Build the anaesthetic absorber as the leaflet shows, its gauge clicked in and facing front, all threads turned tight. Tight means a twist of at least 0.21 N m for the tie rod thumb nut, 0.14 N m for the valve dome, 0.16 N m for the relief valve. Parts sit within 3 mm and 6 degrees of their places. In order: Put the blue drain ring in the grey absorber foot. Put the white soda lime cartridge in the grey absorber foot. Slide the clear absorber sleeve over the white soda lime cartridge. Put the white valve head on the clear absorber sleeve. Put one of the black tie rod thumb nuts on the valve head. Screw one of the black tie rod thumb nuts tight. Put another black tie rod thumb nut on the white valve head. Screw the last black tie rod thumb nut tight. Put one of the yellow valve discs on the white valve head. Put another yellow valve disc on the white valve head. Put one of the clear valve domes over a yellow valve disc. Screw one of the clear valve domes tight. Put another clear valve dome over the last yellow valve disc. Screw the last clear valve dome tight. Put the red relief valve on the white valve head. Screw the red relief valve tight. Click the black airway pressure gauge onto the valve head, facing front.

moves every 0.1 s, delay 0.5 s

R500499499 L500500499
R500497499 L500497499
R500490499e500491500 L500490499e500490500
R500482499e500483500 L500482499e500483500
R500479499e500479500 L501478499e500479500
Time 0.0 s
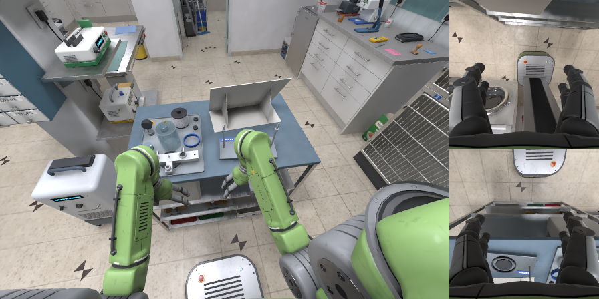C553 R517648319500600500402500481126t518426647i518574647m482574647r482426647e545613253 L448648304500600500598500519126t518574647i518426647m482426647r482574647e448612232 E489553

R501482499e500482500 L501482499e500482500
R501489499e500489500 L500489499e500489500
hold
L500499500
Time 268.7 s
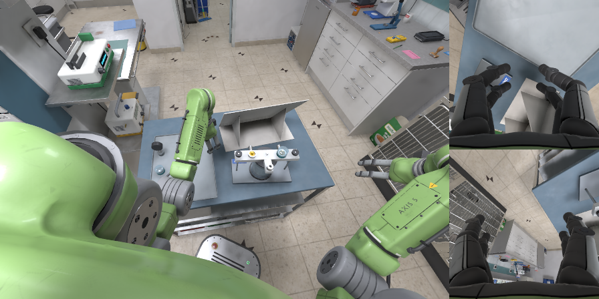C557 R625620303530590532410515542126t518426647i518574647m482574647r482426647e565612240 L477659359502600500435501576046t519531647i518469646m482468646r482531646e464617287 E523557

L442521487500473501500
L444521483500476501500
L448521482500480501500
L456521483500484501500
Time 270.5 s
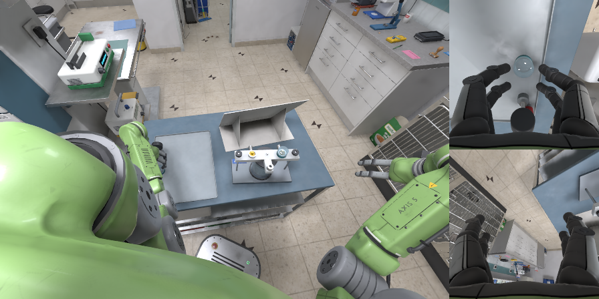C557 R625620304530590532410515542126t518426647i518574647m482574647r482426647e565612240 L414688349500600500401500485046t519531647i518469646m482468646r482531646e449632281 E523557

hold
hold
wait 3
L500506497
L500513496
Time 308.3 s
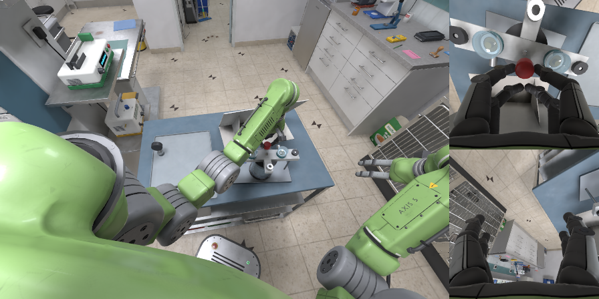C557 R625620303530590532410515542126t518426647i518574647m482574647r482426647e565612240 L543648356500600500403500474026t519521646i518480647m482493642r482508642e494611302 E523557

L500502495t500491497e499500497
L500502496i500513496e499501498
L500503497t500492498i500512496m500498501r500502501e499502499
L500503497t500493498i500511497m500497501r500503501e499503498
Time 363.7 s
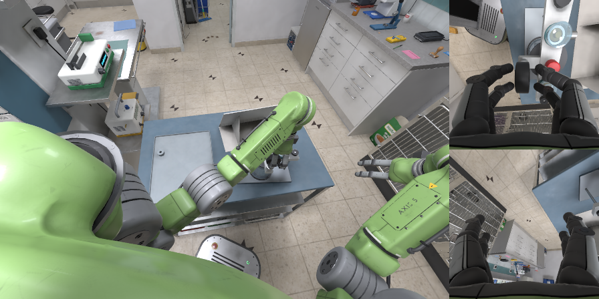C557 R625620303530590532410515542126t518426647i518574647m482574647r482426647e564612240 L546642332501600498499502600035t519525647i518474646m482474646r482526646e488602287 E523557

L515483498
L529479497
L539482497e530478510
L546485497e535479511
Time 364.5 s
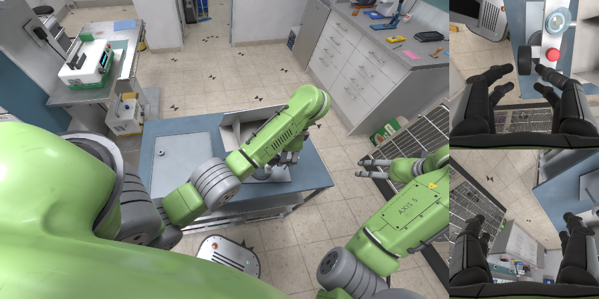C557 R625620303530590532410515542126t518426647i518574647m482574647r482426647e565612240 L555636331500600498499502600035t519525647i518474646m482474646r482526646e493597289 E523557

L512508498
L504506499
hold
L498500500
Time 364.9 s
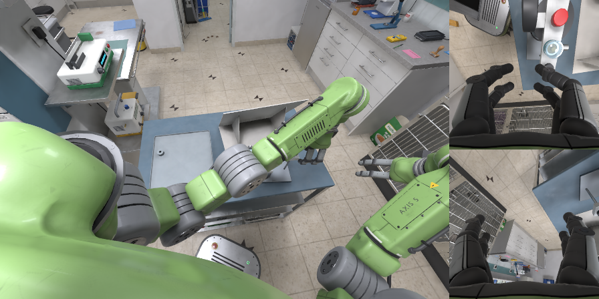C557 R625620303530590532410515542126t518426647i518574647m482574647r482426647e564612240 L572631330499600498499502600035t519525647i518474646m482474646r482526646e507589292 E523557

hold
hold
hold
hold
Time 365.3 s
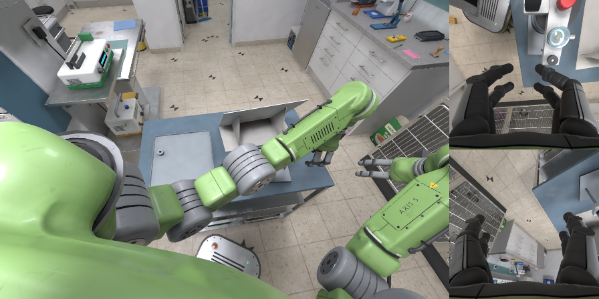C557 R625620303530590532410515542126t518426647i518574647m482574647r482426647e564612240 L578633329500600498499502600035t519525647i518474646m482474646r482526646e512589293 E523557

hold
hold
hold
hold
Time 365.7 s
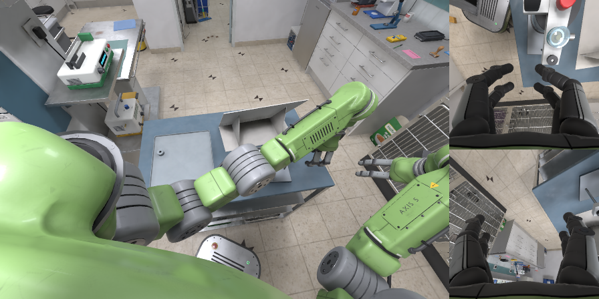C557 R625620303530590532410515542126t518426647i518574647m482574647r482426647e564612240 L578634329501600498499502600035t519525647i518474646m482474646r482526646e512589293 E523557

hold
hold
hold
hold
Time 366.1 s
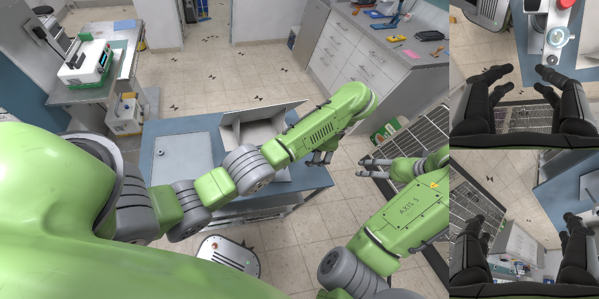C557 R625620303530590532410515542126t518426647i518574647m482574647r482426647e564612240 L578634329501600498499502600035t519525647i518474646m482474646r482526646e512589293 E523557

hold
hold
hold
hold
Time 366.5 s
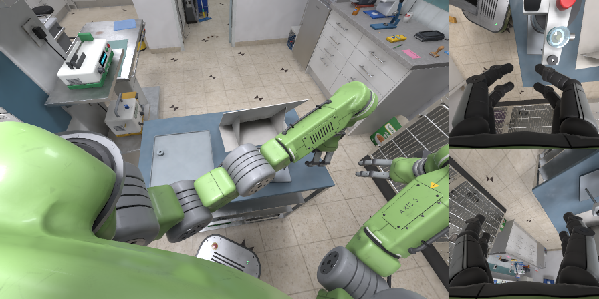C557 R625620303530590532410515542126t518426647i518574647m482574647r482426647e564612240 L578634329501600498499502600035t519525647i518474646m482474646r482526646e512589293 E523557

done
